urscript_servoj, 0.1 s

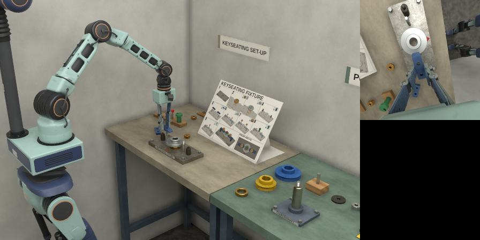R joints -16 43 -25 91 21 51 -107, 575 -8 108, 0 0 -100, -100 -1 0, 25. Torso joints 426. Base. Camera -615 -1649 988, 57 73 -39, 79 -62 -1
servoj([-0.2835, 0.7474, -0.4305, 1.5852, 0.3746, 0.8919, -1.8597])
rq_move(208)
set_torso([0.426])
set_base([0.000, 0.000, 0.0000])

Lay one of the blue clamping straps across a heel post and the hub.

servoj([-0.2849, 0.7472, -0.4298, 1.5892, 0.3747, 0.8878, -1.8589])
rq_move(226)
